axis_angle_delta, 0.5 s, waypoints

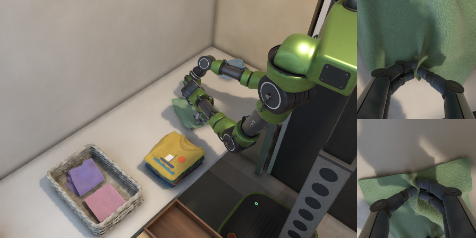R 644 -105 839, -2 -1 -100, -68 -73 2, 0, tips 0 -7 142, 12 8 145, -12 9 144. L 497 -8 838, 0 1 -100, -53 -85 -1, 1, tips 0 9 143, 12 -8 144, -12 -9 145. Base. Camera -140 978 2050, 44 -54 -72, -77 -64 1

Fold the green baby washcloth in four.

right position: 0.1 0.1 0.9; rotation: 0.53 -0.38 0.76 2.1; thumb: 0.0 2.3 -1.4; index: 0.0 -2.0 -1.0; middle: 0.0 -1.9 -0.9
left position: 0.0 0.2 1.0; rotation: 0.86 -0.48 0.17 0.3; gripper: 0.0; thumb: 0.0 -2.4 -1.5; index: 0.0 2.0 -1.0; middle: 0.0 2.0 -1.0
base: 0.0 0.0 0.0
